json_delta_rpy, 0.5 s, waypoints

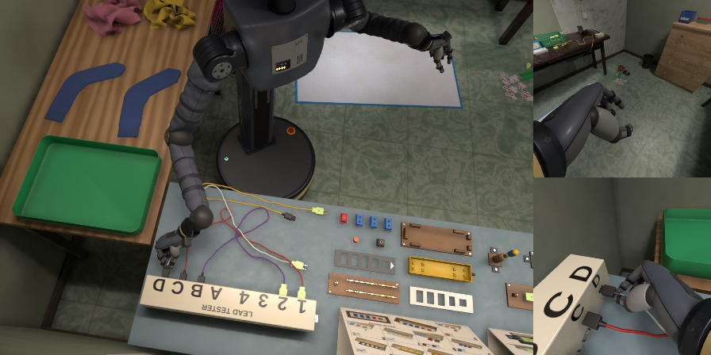R 461 -610 53, 52 -37 -77, -58 -82 0, 0, tips 15 38 125, 17 54 126, 6 43 68, -10 40 61, -21 40 55. L 286 558 246, 57 25 -78, 40 -92 0, 21, tips 15 -22 124, 16 -73 126, 7 -43 74, -10 -41 66, -22 -39 60. Base. Camera 825 -459 1383, -35 20 -92, 45 89 2

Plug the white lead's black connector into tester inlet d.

{"right": {"position": {"x": 18.9, "y": -6.0, "z": 5.0}, "rotation": {"roll": -0.1, "pitch": -0.1, "yaw": 0.2}, "thumb": {"thumb_x": 2.6, "thumb_y": 24.1, "thumb_z": -10.7}, "index": {"index_x": 3.9, "index_y": -25.2, "index_z": -11.9}, "middle": {"middle_x": 0.1, "middle_y": 0.0, "middle_z": -3.9}, "ring": {"ring_x": 0.0, "ring_y": 0.9, "ring_z": -3.6}, "little": {"little_x": -0.2, "little_y": 0.8, "little_z": -2.6}}, "left": {"position": {"x": 0.0, "y": -0.2, "z": -0.2}, "thumb": {"thumb_x": 0.3, "thumb_y": -0.3, "thumb_z": 0.8}, "index": {"index_x": -0.1, "index_y": 0.2, "index_z": 0.0}, "middle": {"middle_x": 0.0, "middle_y": 0.0, "middle_z": 0.1}, "ring": {"ring_x": 0.0, "ring_y": 0.0, "ring_z": 0.1}, "little": {"little_x": 0.2, "little_y": 0.0, "little_z": 0.0}}, "base": {"forward": -0.1, "left": 0.0, "turn_left": 0.0}}
